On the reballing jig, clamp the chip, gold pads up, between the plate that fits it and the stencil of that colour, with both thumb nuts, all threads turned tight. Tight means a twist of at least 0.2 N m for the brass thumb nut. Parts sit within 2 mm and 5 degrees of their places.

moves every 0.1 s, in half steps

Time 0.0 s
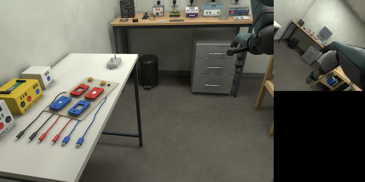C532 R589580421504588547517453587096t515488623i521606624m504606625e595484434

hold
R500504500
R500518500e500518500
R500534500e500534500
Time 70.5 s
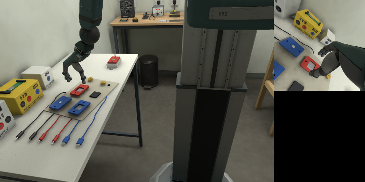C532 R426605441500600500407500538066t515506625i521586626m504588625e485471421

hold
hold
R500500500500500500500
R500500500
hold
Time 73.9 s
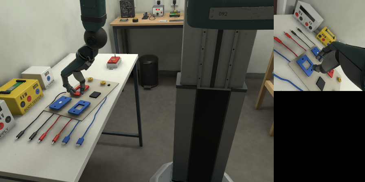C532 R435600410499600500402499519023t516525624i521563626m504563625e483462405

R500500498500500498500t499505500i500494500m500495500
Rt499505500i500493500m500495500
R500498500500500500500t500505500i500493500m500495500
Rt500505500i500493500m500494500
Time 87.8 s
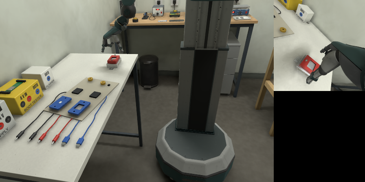C532 R459600516500600500402500519071t515488623i516604624m506543579e507462511

Rm500500495
R492500488500496500500t500512501i499487501
R475502469500492500500t500516502
R459504446500486500500t500515501i500488500
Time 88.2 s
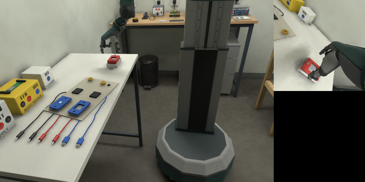C532 R455601512500600500401500515053t515500625i515592626m506543575e506462509

R446504425500482500500t500512500i500490500
R443506412500480500500t500511500i500489500
R442504404500480502500t500512500i500488500
R447504401500480502500t500511500i500489500
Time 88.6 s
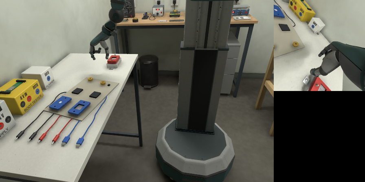C532 R443602493500600500400500501033t515513625i515579625m506543575e504466498

R451504398500480500500t500508500i500495500
R458506397500482500500t500502500i500496500
R463510398500482502500t500502500
R472516418500486502500i501495499
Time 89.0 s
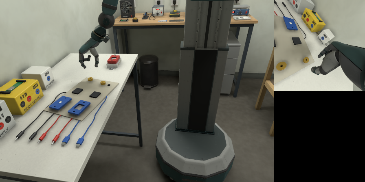C532 R434604473500600500401500487025t515518625i515574626m506543574e503472487

R486528451500492500500t501510498i501488498m500500497
R494528477t500501500i500501500m500501500
Ri499504501
R501504496m500500502
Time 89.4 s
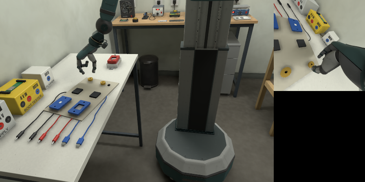C532 R433608468500600500401500485023t515521624i515573626m506544574e502478483

hold
hold
hold
R500516500
R502532500500500500500
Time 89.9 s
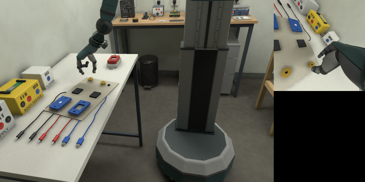C532 R433609468500600500401500485024t515520625i515574626m506543575e502479483

R502538500
R500532500
R500528500
R500522500
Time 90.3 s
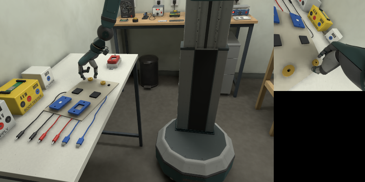C532 R433616468500600500401500485024t515520625i515574626m506543575e501486483

R500512500
hold
hold
Rt500507500i500494500
hold
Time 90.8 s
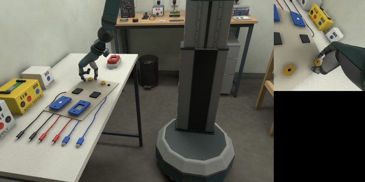C532 R433618468500600500401500485023t515521625i515574626m506543575e501487483

Rt500507500i500493500
Rt500506500i500492500
Rt500505500i500492500
Rt500505499i501492499
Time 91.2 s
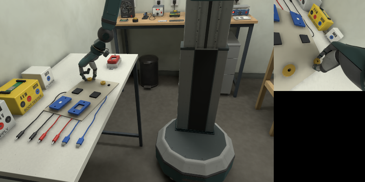C532 R433618468500600500401500485013t515528625i515568626m506543574e501487483

Rt500501499i500494498
Rt500505498i501491497m500500499
Rt501510497i502488497m500500497
Rt502513497i502488497
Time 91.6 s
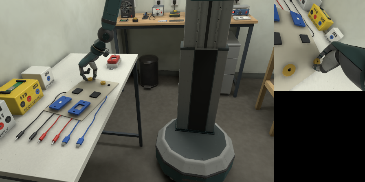C532 R433618468500600500401500485011t515528624i515564625m506543574e501487483

R500496500m500500497
R500478500m500500497
R500456500t501511497m500500497
R501440504
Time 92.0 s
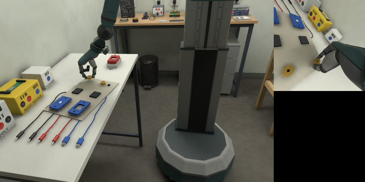C532 R433613468500600500401500485010t515529624i515564626m506544570e501483483

R504436513500502500500m500500497
R508442534500506500500
R514454557500510500500
R522474579500514500500m500500497
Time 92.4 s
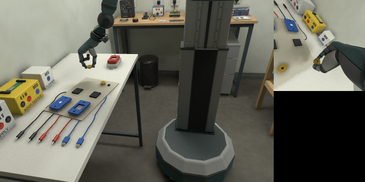C532 R435602475500600500401500489010t515529624i515564626m506544567e503471487

R530490593500518500500
R535498598500518500500
R539500598500518498500m500501498
R544500597500520498500
